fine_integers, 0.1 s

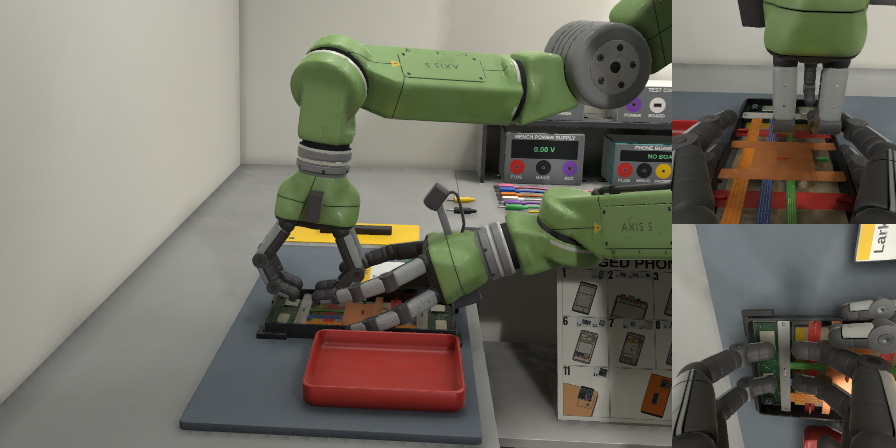R 543 -58 25, 11 0 -99, -99 1 -11, 14, tips 18 -15 131, 18 15 130, -18 15 131, -18 -15 130. L 489 -39 38, 94 0 -34, 0 -100 0, 97, tips 18 57 147, 18 -56 147, -18 -68 144, -18 67 144. Base. Camera 428 1026 379, 7 -97 -24, -100 -8 1
54284,-5759,2528,-21565,21707,-1207,1376,1840,-1499,13060,1842,1477,13024,-1842,1486,13070,-1842,-1467,13030,48866,-3948,3823,-25715,-9,-17973,9659,1842,5666,14708,1842,-5592,14695,-1842,-6812,14405,-1842,6695,14449,0,0,0

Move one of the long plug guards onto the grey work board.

54232,-5743,1736,-21541,21677,-1253,1388,1840,-1533,13049,1842,1460,13023,-1842,1539,13069,-1842,-1545,13002,48732,-3952,3268,-25780,-68,-17937,9691,1842,5661,14710,1842,-5630,14690,-1842,-1517,14290,-1842,1539,14327,-4,4,2
